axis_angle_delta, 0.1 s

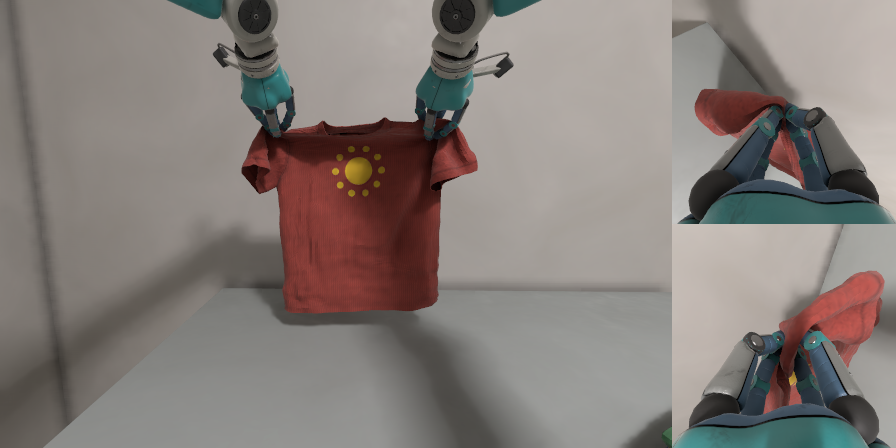R 751 -141 408, 82 -4 -57, -46 53 -71, 0, tips 0 -3 122, 10 0 126, 0 8 127, -6 0 124. L 751 147 414, 83 3 -56, 54 21 81, 1, tips 0 6 124, 6 0 128, 0 -8 125, -9 0 125. Base. Head 3 8. Camera 170 5 315, 99 5 -14, 5 -100 0

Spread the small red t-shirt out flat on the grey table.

right position: 0.0 0.0 -0.8; rotation: -0.02 -0.81 -0.58 0.1; thumb: 0.0 2.7 -2.3; index: -4.3 0.0 -4.1; middle: 0.0 -4.5 -4.4; ring: 3.9 0.0 -3.9
left position: 0.0 0.0 -0.8; rotation: 0.16 -0.98 -0.13 0.2; gripper: 0.0; thumb: 0.0 -3.0 -2.5; index: -4.8 0.0 -4.4; middle: 0.0 4.0 -3.9; ring: 4.0 0.0 -4.0
base: 0.0 0.0 0.0
head: 0.0 0.1
